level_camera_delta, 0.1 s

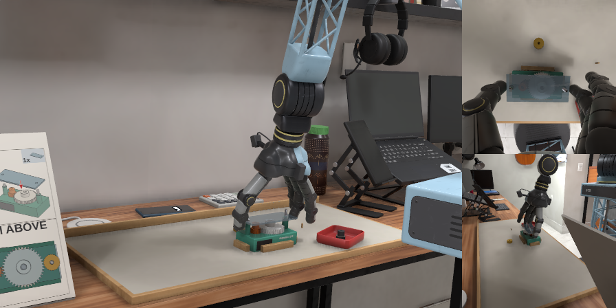R 99 339 1269, -13 96 26, 82 -4 57, 124, tips 0 -76 176, 30 96 175, 0 72 179, -30 95 175. Base. Camera 422, 1 16 99, 100 -5 0

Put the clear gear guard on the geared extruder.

R500496500500500500505t500498500i500513493m500504500r500513494 B500500500
